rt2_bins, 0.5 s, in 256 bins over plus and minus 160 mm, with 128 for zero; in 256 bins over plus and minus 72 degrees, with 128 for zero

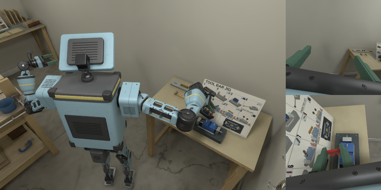R 131 -781 192, -19 -65 -73, -96 28 0, 31. L 363 434 424, 68 -72 -9, -73 -69 -1, 110. Base. Camera -735 -438 1125, 72 12 -69, 12 -99 -5

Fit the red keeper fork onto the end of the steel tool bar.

0 71 81 95 128 128 106 255 128 128 128 128 128 128 0 128 128 128
